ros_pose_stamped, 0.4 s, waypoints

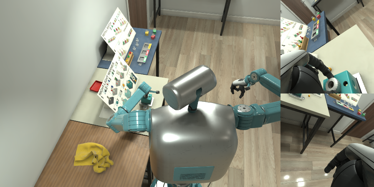R 390 -376 191, -21 -6 -98, 81 56 -20, 25, tips 15 19 124, 15 75 126, 6 43 74. L 505 206 86, 0 0 -100, -100 -8 0, 10, tips 15 -29 124, 23 -65 125, 6 -44 70. Base. Camera -577 188 1419, 64 3 -77, -1 -100 -6
right_pose: {position: {x: 0.3902, y: -0.3761, z: 0.1914}, orientation: {x: -0.466, y: -0.878, z: 0.075, w: 0.079}}
right_gripper: {position: 0.0245}
right_thumb: {thumb_x: 0.0146, thumb_y: 0.0193, thumb_z: 0.1241}
right_index: {index_x: 0.0151, index_y: 0.0747, index_z: 0.1255}
right_middle: {middle_x: 0.0059, middle_y: 0.0431, middle_z: 0.0742}
left_pose: {position: {x: 0.5055, y: 0.2061, z: 0.0865}, orientation: {x: -0.735, y: 0.678, z: -0.001, w: 0.002}}
left_gripper: {position: 0.0103}
left_thumb: {thumb_x: 0.0147, thumb_y: -0.0294, thumb_z: 0.1239}
left_index: {index_x: 0.0228, index_y: -0.0655, index_z: 0.1254}
left_middle: {middle_x: 0.0059, middle_y: -0.0439, middle_z: 0.0696}
base: {forward: 0.0000, left: 0.0000, turn_left: 0.000}

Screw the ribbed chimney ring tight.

right_pose: {position: {x: 0.3902, y: -0.3762, z: 0.1916}, orientation: {x: -0.462, y: -0.880, z: 0.075, w: 0.078}}
right_gripper: {position: 0.0236}
right_thumb: {thumb_x: 0.0146, thumb_y: 0.0194, thumb_z: 0.1241}
right_index: {index_x: 0.0150, index_y: 0.0743, index_z: 0.1255}
right_middle: {middle_x: 0.0057, middle_y: 0.0434, middle_z: 0.0738}
left_pose: {position: {x: 0.5053, y: 0.2050, z: 0.0860}, orientation: {x: -0.641, y: 0.768, z: -0.004, w: -0.002}}
left_gripper: {position: 0.0000}
left_thumb: {thumb_x: 0.0199, thumb_y: -0.0590, thumb_z: 0.1120}
left_index: {index_x: 0.0198, index_y: -0.0376, index_z: 0.1129}
left_middle: {middle_x: 0.0061, middle_y: -0.0439, middle_z: 0.0649}
base: {forward: 0.0001, left: 0.0000, turn_left: 0.000}
